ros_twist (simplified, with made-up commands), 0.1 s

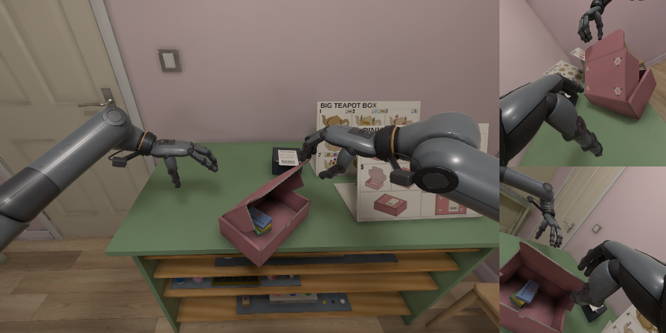R 530 -165 1057, 35 34 -87, 62 61 49, 40, tips 17 15 124, 26 74 125, 6 71 125, -15 71 121. L 618 140 963, 1 -38 -92, -21 90 -38, 96, tips 16 13 122, 29 -106 124, 6 -107 125, -18 -107 121. Base. Camera 138 -3 1321, 82 -2 -57, -3 -100 0

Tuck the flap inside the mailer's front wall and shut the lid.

right_twist: {linear: {x: 0.014, y: 0.052, z: -0.015}, angular: {x: 0.02, y: -0.04, z: 0.03}}
right_gripper: {position: 0.030}
right_thumb: {thumb_x: 0.000, thumb_y: 0.013, thumb_z: 0.000}
right_index: {index_x: -0.002, index_y: -0.021, index_z: 0.000}
right_middle: {middle_x: 0.000, middle_y: -0.020, middle_z: 0.000}
right_ring: {ring_x: 0.001, ring_y: -0.016, ring_z: 0.000}
left_twist: {linear: {x: 0.000, y: 0.000, z: 0.000}, angular: {x: 0.00, y: 0.00, z: 0.00}}
left_gripper: {position: 0.096}
left_thumb: {thumb_x: 0.000, thumb_y: 0.000, thumb_z: 0.000}
left_index: {index_x: 0.000, index_y: 0.000, index_z: 0.000}
left_middle: {middle_x: 0.000, middle_y: 0.000, middle_z: 0.000}
left_ring: {ring_x: 0.000, ring_y: 0.000, ring_z: 0.000}
cmd_vel: {linear: {x: 0.000, y: 0.000}, angular: {z: 0.00}}
